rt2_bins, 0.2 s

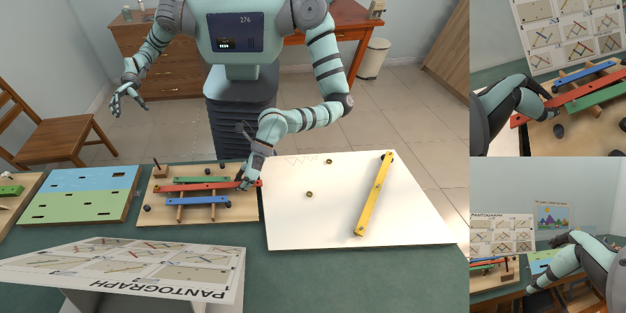R 358 -328 958, 61 55 -57, 79 -50 37, 81, tips 13 -10 103, 18 89 104, 3 90 105. L 541 55 847, 10 -55 -83, -98 -19 0, 8, tips 13 -24 104, 13 -52 106, 6 -37 60. Base. Camera 887 139 1380, -64 -15 -75, -16 99 -7

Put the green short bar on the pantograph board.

0 128 128 128 128 128 128 0 128 128 128 128 128 128 128 128 128 131 128 128 128 128 128 255 128 128 128 128 129 128 128 128 126 128 128 128
